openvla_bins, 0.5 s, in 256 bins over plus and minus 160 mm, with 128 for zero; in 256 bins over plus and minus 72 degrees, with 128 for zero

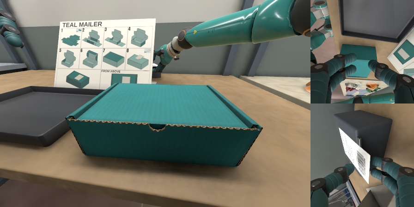R -15 -215 578, -58 13 80, 15 99 -5, 27, tips 0 -22 146, 12 21 146, -12 22 146. L -265 -110 173, 56 72 40, 0 -49 87, 20, tips 0 19 146, 12 -18 146, -12 -18 147. Base. Head 0 28. Camera 963, 0 -88 -47

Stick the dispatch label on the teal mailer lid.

128 128 128 128 128 128 22 128 133 128 128 124 128 128 124 128 128 128 128 128 128 128 41 128 128 128 128 128 128 128 128 128 128 128 128 128 128
